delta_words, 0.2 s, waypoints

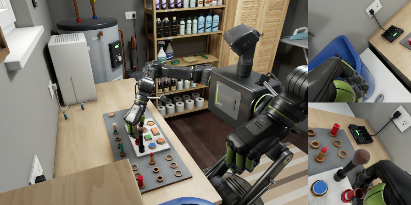R -94 589 756, 1 100 1, -57 1 -82, 12, tips 15 31 124, 24 58 125, 6 60 126, -10 43 56, -22 41 51. L 182 369 345, 0 100 -1, 97 0 23, 0, tips 15 -41 123, 24 -49 125, 6 -50 125, -10 -41 61, -22 -40 55. Camera 674, -2 49 87, 100 3 0

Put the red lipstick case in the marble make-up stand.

R right 1 down 6 near 2 tipleft 2 close 12t500512496i499495498m500493497r500500500l500500500 L right 0 tipaway 0t501498499i499501499m500501499r500500500l500499500
